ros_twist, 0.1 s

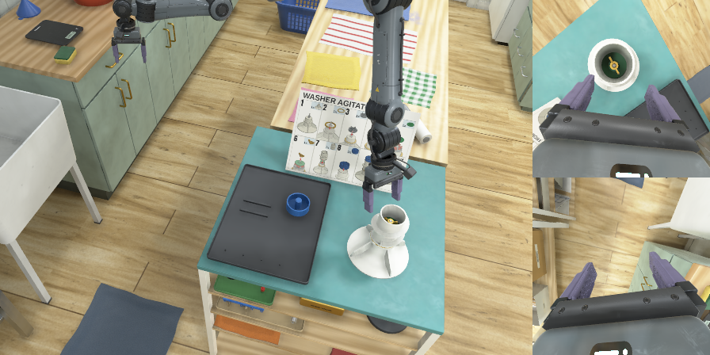R 529 -202 192, 8 13 -99, 97 -23 4, 94. L -17 790 232, -4 34 -94, 99 11 0, 90. Base. Camera 638 1391 1238, -28 -60 -75, -93 37 4

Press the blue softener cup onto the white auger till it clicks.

right_twist: {linear: {x: 0.000, y: 0.000, z: 0.000}, angular: {x: 0.00, y: 0.00, z: 0.00}}
right_gripper: {position: 0.094}
left_twist: {linear: {x: 0.133, y: -0.191, z: -0.110}, angular: {x: 0.02, y: 0.03, z: -0.38}}
left_gripper: {position: 0.094}
cmd_vel: {linear: {x: 0.000, y: 0.000}, angular: {z: 0.00}}
